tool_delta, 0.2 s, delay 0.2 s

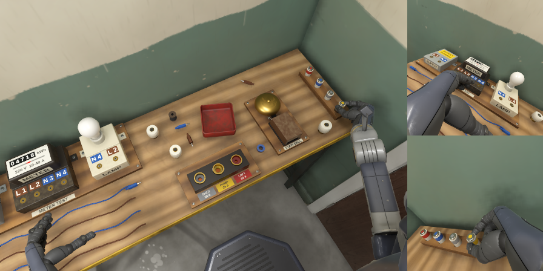R 433 796 482, -37 58 73, 89 0 45, 6, tips 15 33 124, 15 63 125, 7 44 67, -9 40 59, -21 40 54. L -335 682 90, 28 58 77, 94 0 -34, 96, tips 15 12 123, 21 -106 124, 4 -106 125, -13 -107 122, -28 -104 102. Base. Camera 854, -2 90 43, 100 2 0

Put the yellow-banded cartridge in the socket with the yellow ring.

R531472479503501499494t502519493i503481493m500500497r500501498l500501499 L500500500 B500500500
